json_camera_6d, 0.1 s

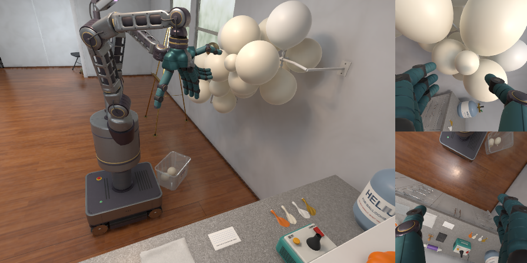R -106 -170 1044, -9 86 50, 64 -34 69, 202, tips 0 -119 232, 37 116 235, 0 116 235, -37 116 235. L 100 -447 1380, 93 7 36, 33 -57 -75, 139, tips 0 85 232, 37 -83 235, 0 -82 235, -37 -83 234. Camera 1774, 9 -86 -51
{"right": {"position": [-0.106, -0.170, 1.044], "rotation": [-0.764, -0.386, 0.517, 0.639, -0.337, 0.692], "gripper": 0.202, "thumb": [0.000, -0.119, 0.232], "index": [0.037, 0.116, 0.235], "middle": [0.000, 0.116, 0.235], "ring": [-0.037, 0.116, 0.235]}, "left": {"position": [0.100, -0.447, 1.380], "rotation": [-0.155, -0.816, 0.557, 0.328, -0.574, -0.750], "gripper": 0.139, "thumb": [0.000, 0.085, 0.232], "index": [0.037, -0.083, 0.235], "middle": [0.000, -0.082, 0.235], "ring": [-0.037, -0.083, 0.234]}}

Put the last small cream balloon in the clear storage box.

{"right": {"position": [-0.106, -0.170, 1.044], "rotation": [-0.764, -0.388, 0.516, 0.639, -0.337, 0.692], "gripper": 0.202, "thumb": [0.000, -0.119, 0.232], "index": [0.037, 0.116, 0.235], "middle": [0.000, 0.116, 0.235], "ring": [-0.037, 0.116, 0.235]}, "left": {"position": [0.108, -0.459, 1.365], "rotation": [-0.183, -0.788, 0.588, 0.294, -0.615, -0.732], "gripper": 0.140, "thumb": [0.000, 0.086, 0.232], "index": [0.037, -0.083, 0.234], "middle": [0.000, -0.083, 0.235], "ring": [-0.037, -0.083, 0.234]}}
